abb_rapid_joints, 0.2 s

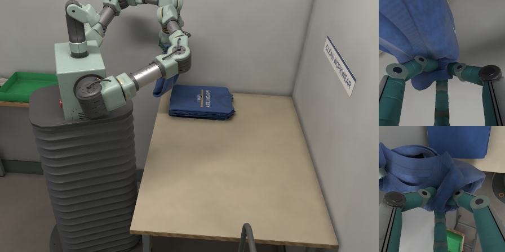R joints 101 -11 -74 78 -123 97 24, 459 249 1180, 18 41 -89, -77 -50 -39, 9, tips 0 -16 144, 5 6 142, -13 4 143. L joints 127 48 -117 96 130 -121 58, 532 405 1180, 19 42 -89, -91 41 0, 7, tips 0 16 144, 17 -4 143, -1 0 144. Torso joints 409. Base. Camera -9 -1372 1936, 28 76 -58, 95 -31 4
T_ROB_R: MoveAbsJ [101.5,-10.6,-73.7,77.5,-122.5,97.5,24.5], vmax, fine, tool0;
T_ROB_R: g_MoveTo 8.9;
T_ROB_R: Set_thumb [0.0,-16.1,144.3];
T_ROB_R: Set_index [4.6,6.3,142.5];
T_ROB_R: Set_middle [-12.9,3.9,143.1];
T_ROB_L: MoveAbsJ [127.5,47.9,-117.1,96.5,129.5,-121.2,58.1], vmax, fine, tool0;
T_ROB_L: g_MoveTo 7.4;
T_ROB_L: Set_thumb [0.0,16.4,143.7];
T_ROB_L: Set_index [17.3,-3.7,143.2];
T_ROB_L: Set_middle [-1.0,-0.4,144.3];
Set_torso [408.8];
Set_base [0.0,0.0,0.0];

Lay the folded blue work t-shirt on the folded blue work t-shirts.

T_ROB_R: MoveAbsJ [101.4,-10.4,-73.6,77.7,-122.5,97.4,24.4], vmax, fine, tool0;
T_ROB_R: g_MoveTo 9.4;
T_ROB_R: Set_thumb [0.0,5.4,131.6];
T_ROB_R: Set_index [-17.0,-9.7,123.6];
T_ROB_R: Set_middle [12.0,-6.4,125.8];
T_ROB_L: MoveAbsJ [127.5,47.6,-117.2,96.4,129.6,-121.2,58.2], vmax, fine, tool0;
T_ROB_L: g_MoveTo 14.0;
T_ROB_L: Set_thumb [0.0,-2.5,132.9];
T_ROB_L: Set_index [-11.4,6.6,125.2];
T_ROB_L: Set_middle [26.3,15.0,118.5];
Set_base [-0.8,2.9,2.4];
